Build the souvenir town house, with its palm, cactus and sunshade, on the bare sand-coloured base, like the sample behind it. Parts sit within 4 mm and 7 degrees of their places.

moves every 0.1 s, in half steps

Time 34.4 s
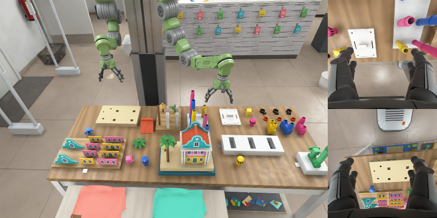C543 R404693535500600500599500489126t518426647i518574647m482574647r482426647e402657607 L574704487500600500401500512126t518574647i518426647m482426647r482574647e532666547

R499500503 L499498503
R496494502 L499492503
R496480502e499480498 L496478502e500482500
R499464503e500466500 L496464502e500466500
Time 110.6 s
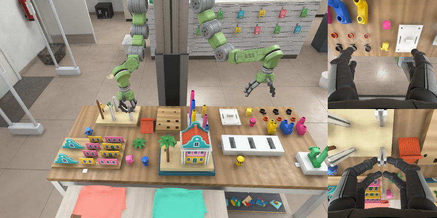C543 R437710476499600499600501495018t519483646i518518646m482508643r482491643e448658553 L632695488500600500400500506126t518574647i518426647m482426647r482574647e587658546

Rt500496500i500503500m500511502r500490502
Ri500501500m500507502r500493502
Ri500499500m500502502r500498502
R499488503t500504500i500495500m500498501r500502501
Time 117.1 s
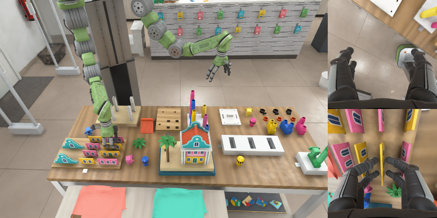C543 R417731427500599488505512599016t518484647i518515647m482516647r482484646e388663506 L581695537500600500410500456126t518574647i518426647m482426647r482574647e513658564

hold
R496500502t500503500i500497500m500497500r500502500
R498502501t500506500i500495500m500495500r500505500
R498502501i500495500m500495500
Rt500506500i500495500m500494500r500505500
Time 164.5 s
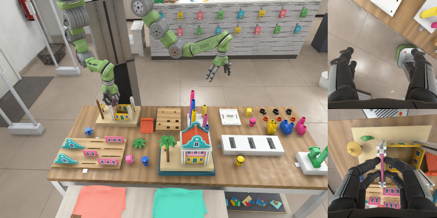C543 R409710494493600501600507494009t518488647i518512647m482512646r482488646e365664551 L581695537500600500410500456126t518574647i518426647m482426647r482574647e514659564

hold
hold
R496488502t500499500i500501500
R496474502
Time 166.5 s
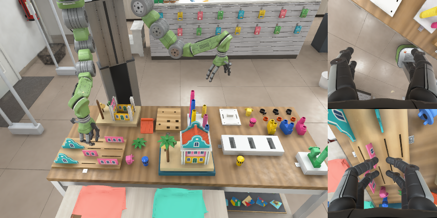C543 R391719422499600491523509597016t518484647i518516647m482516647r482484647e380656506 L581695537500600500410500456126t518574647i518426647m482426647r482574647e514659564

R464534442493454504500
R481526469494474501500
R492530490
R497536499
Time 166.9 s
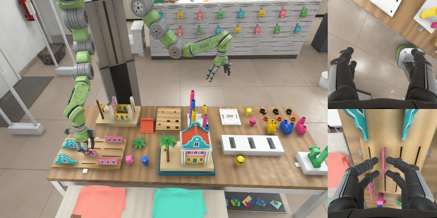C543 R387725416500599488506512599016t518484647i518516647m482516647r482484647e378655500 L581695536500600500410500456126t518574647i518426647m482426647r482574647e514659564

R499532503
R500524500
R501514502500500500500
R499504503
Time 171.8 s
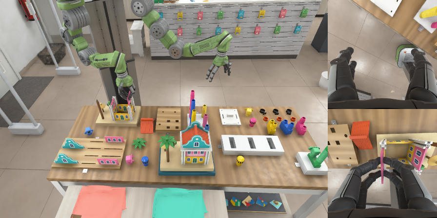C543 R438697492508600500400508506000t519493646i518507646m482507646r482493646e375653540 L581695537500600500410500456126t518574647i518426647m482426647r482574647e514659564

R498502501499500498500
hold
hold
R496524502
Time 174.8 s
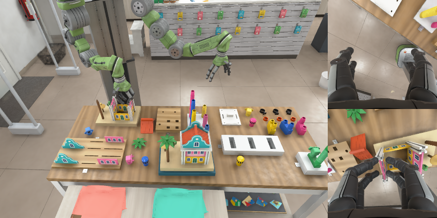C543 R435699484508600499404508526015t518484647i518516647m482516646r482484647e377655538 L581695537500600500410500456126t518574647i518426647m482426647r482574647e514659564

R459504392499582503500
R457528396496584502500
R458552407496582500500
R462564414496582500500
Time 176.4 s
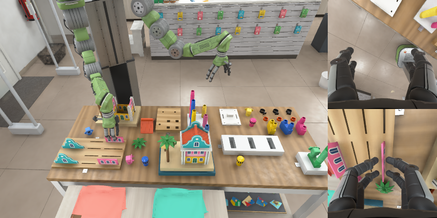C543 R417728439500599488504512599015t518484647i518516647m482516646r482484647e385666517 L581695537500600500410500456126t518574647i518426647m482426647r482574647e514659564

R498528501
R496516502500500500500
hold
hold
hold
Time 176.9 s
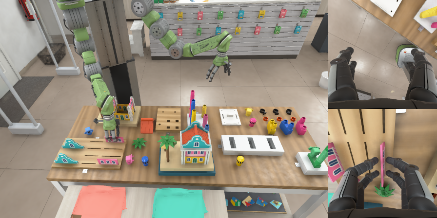C543 R417731439499599488504512599015t518484647i518516647m482516646r482484647e385667517 L581695537500600500410500456126t518574647i518426647m482426647r482574647e514659564

R498502501t500505500i500494500m500495500r500505500
R498504501
Rt500505500i500494499r500505500
Rt500505500i500494499m500495500r500505500
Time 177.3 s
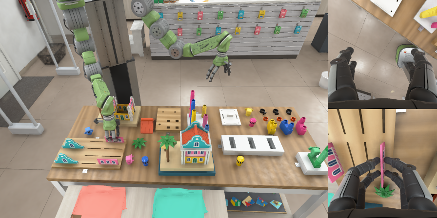C543 R417731439499599488504512599006t518489647i518511647m482512646r482488647e385667517 L581695537500600500410500456126t518574647i518426647m482426647r482574647e514659564

Rt500505500i500494500m500495500r500505500
Rt500505500m500495500r500505500
Rt500500499i500500499m500498500r500501500
Rt500507497i500490495m500491496r500509496
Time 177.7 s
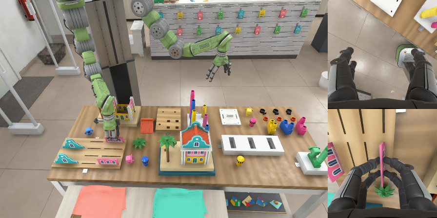C543 R417731439499599488504512599001t519491647i518509648m482509647r482491647e385667517 L581695537500600500410500456126t518574647i518426647m482426647r482574647e514659564

Rt500513493i500481489m500482490r500518490
R497490499t500518491i500474486m500476486r500525486
R498478501
R498468501m500478488
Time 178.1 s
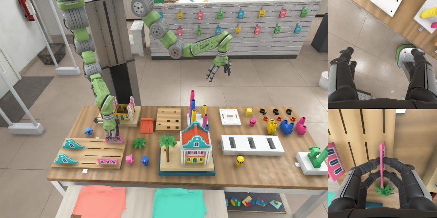C543 R417729439500599488504512599000t519493646i518507646m482507646r482493646e385667517 L581695537500600500410500456126t518574647i518426647m482426647r482574647e514659564

R498456505r500523487
R502438533i500476487
R508424564
R510418581503502501500
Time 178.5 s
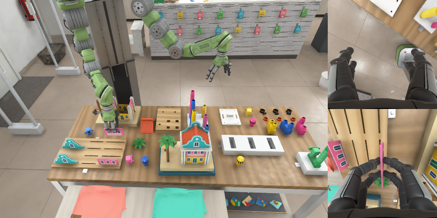C543 R418716446500599487505513599000t519493646i518507646m482507646r482493646e383665522 L581695536500600500410500456126t518574647i518426647m482426647r482574647e514659564

R511418587
R511420587504500500500
R511422587e484466538
R512426589504502500500e482458537 Le499496498
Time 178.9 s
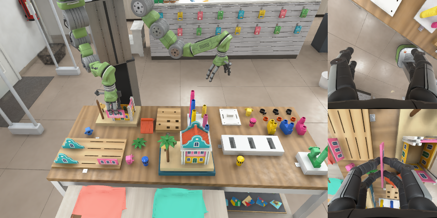C543 R421699465500599488505512599000t519493646i518507646m482507646r482493646e379660533 L581695537500600500410500456126t518574647i518426647m482426647r482574647e514659564

R511436594507502501500e476458540 Le500502500
R506460606e464468547
R503482614504502500500e453480548
R502500613e448496542
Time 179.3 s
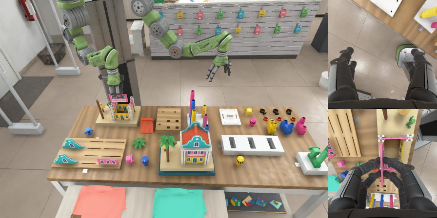C543 R424689488500600491507509599000t519493646i518507646m482507646r482493646e371653543 L581695537500600500410500456126t518574647i518426647m482426647r482574647e514658564

R501514602e450504530
R500518571
R499516535
R498512513
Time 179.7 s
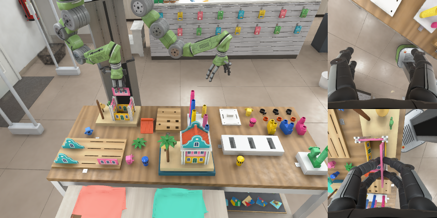C543 R424691503500600491507509599000t518493646i518507646m482507646r482493646e363655548 L581695537500600500410500456126t518574647i518426647m482426647r482574647e514659564

R497504504
hold
R496500502502500499500
R496500502
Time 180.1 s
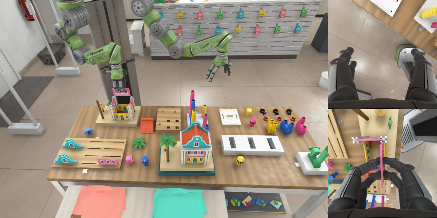C543 R424693504500600492507508599000t518493646i518507646m482507646r482493646e363655548 L581695537500600500410500456126t518574647i518426647m482426647r482574647e514659564

hold
hold
R496502502496500502500
R496504505495498503500
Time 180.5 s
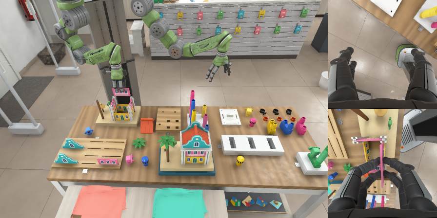C543 R424693504499600491507509599000t518493646i518507646m482507646r482493646e363655548 L581695537500600500410500456126t518574647i518426647m482426647r482574647e514659564

R496510505
R496516502
R498518501
R498516501
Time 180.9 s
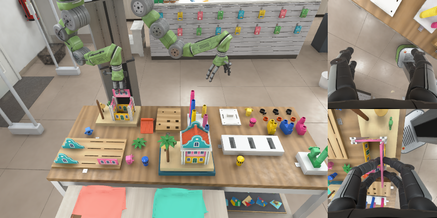C543 R424695504498600490506510599000t518493646i518507646m482507646r482493646e362657548 L581695537500600500410500456126t518574647i518426647m482426647r482574647e514659564

R498510501
hold
hold
hold
hold
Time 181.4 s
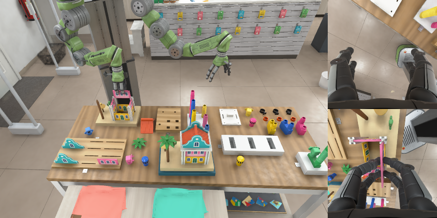C543 R424697504498600490506510599000t518493646i518507646m482507646r482493646e362658548 L581695537500600500410500456126t518574647i518426647m482426647r482574647e514659564

R496522500
R496546500
R498550501
R498544501
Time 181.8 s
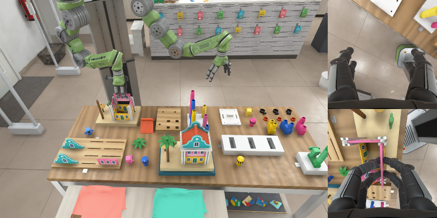C543 R424705504498600490506510599000t518493646i518507646m482507646r482493646e361662549 L581695537500600500410500456126t518574647i518426647m482426647r482574647e514659564

R496534502
R496522502
R498510501
hold
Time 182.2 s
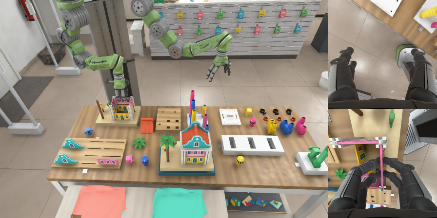C543 R424711504498600490506510599000t518493646i518507646m482507646r482493646e360664549 L581695537500600500410500456126t518574647i518426647m482426647r482574647e514659564

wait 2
R496498502t500509496i500487494m500489495r500512495
Rt500500501i500499500m500499500r500501500
R496496502t500499500i500501500m500501500r500499500
Rt500499500i500501500m500501500r500498500
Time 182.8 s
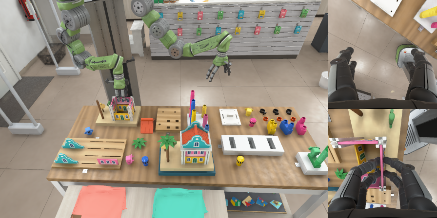C543 R424710504498600490506510599002t519491647i518509647m482509647r482491647e360664549 L581695537500600500410500456126t518574647i518426647m482426647r482574647e514659564

R497498499t500498499i500502499m500502499r500498499
R497498499t500498499i500502499m500502499r500498499
Rt500493500i500507500m500506500r500494500
Rt500494500i500506500
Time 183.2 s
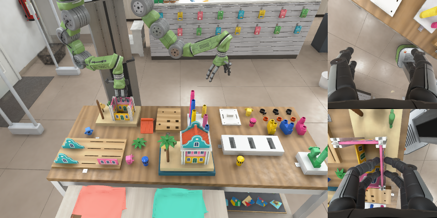C543 R424710504498600490506510599010t518487647i518513646m482512646r482487646e360664549 L581695537500600500410500456126t518574647i518426647m482426647r482574647e514659564

hold
Rt500499500i500502500
R498490501
R498478501m500501500
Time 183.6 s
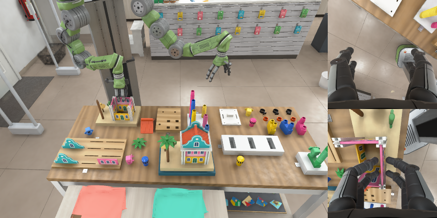C543 R424708504498600490506510599016t518484647i518516646m482515646r482484647e360663549 L581695537500600500410500456126t518574647i518426647m482426647r482574647e514659564

R496462502
R497452499
R498468462500496500500
R498494417500490500500
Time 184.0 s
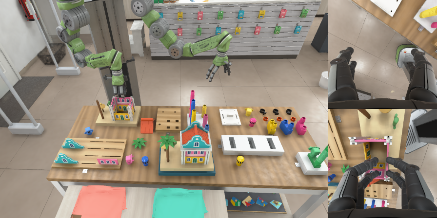C543 R424701498499600490504510599016t518484647i518516646m482516646r482484647e363660548 L581695537500600500410500456126t518574647i518426647m482426647r482574647e514659564

R499514389497488499500
R500524379497486499500
R502528378497486499500
R502530378497486499500
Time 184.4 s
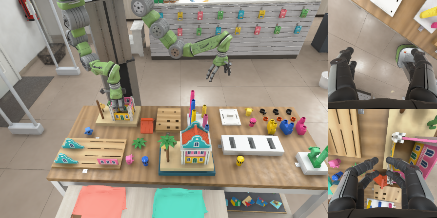C543 R425706475500600490495510599016t518484647i518516646m482516646r482484647e376662538 L581695537500600500410500456126t518574647i518426647m482426647r482574647e514659564

R509534383497488499500
R518538387497492499500
R523538392495494498500
R523536396495494498500
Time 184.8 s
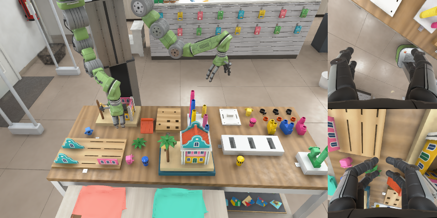C543 R429715447501599489487511599016t518484647i518516646m482516646r482484647e386663521 L581695537500600500410500456126t518574647i518426647m482426647r482574647e514659564

R517526422
R508514457497498499500
R502506483
R498500496
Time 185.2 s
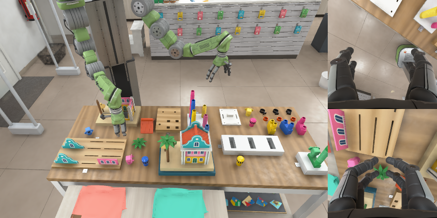C543 R431718438501599489485511598016t518484647i518516646m482516646r482484647e391661512 L581695536500600500410500456126t518574647i518426647m482426647r482574647e514659564

hold
hold
hold
hold
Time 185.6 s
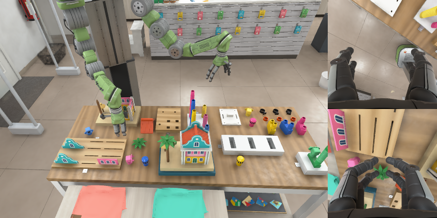C543 R431718438501599488485512598016t518484647i518516646m482516646r482484647e391662512 L581695537500600500410500456126t518574647i518426647m482426647r482574647e514659564

hold
R500500500
hold
hold
hold
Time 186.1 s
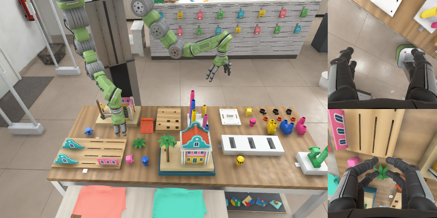C543 R431718438501599488485512598016t518484647i518516646m482516646r482484647e391662512 L581695537500600500410500456126t518574647i518426647m482426647r482574647e514659564

B504504492
B514512476
B524520459
B532526447
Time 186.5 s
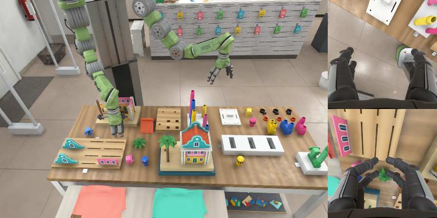C543 R427718435501599488492512599016t518484647i518516646m482516646r482484647e393662510 L583694523501600499408500462126t518574647i518426647m482426647r482574647e519659554

B535529442
B534528444
B528523453
B518515469
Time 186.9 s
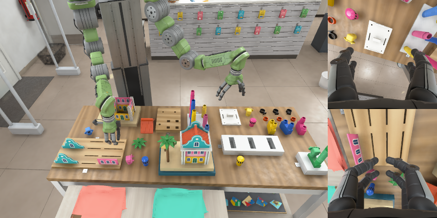C543 R422719424498599489509511599016t518484647i518516646m482516646r482484647e398662506 L591696485499600501403499478126t518574647i518426647m482426647r482574647e530659528

B507506487
hold
hold
hold
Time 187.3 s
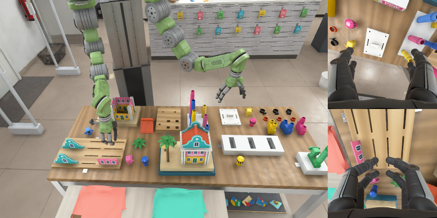C543 R418718424498599488511512599016t518484647i518516646m482516646r482484647e398662506 L589695481500600500402500480126t518574647i518426647m482426647r482574647e530659525

hold
hold
hold
hold
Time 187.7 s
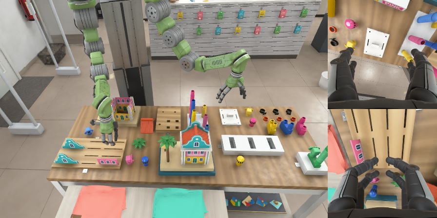C543 R419719423498599489511512599016t518484647i518516646m482516646r482484647e399662505 L589695480500600500402500480126t518574647i518426647m482426647r482574647e531659524

hold
hold
R490502465499494498500
R485510424499488498500
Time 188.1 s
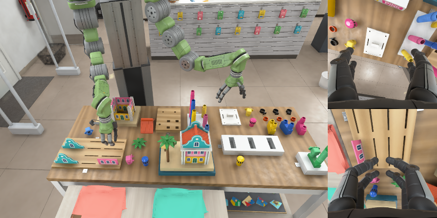C543 R418719421499599488509512599016t518484647i518516646m482516646r482484647e399661502 L589695482500600500402500480126t518574647i518426647m482426647r482574647e531659525

R483514407499490498500
R482516414
R485514444497498499500
R490510478
